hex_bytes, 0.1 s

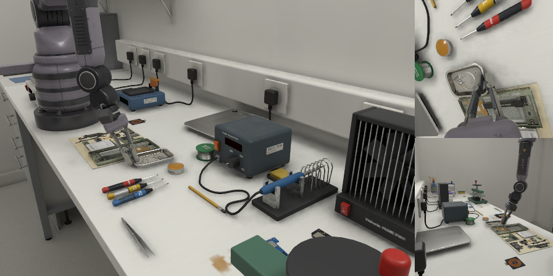R -188 348 755, 35 93 -11, -85 26 -45, 4. Camera 368, -1 37 93, 100 2 0

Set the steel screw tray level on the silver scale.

80180E7F78487FB81AFEF
